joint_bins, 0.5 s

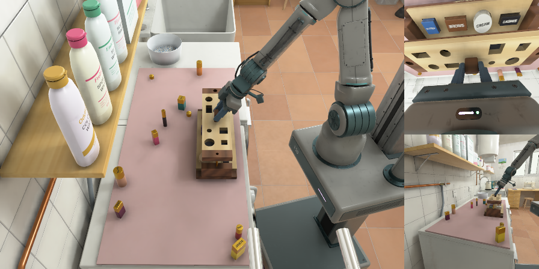R joints -86 -25 -116 137 -78 11 52, 429 -232 170, 49 -13 -86, 25 97 -1, 32. Torso joints 582. Base. Camera 692 601 1038, -16 -65 -75, -97 25 -1

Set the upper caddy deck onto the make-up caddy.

123 118 124 130 80 134 172 48 128 128 128 128
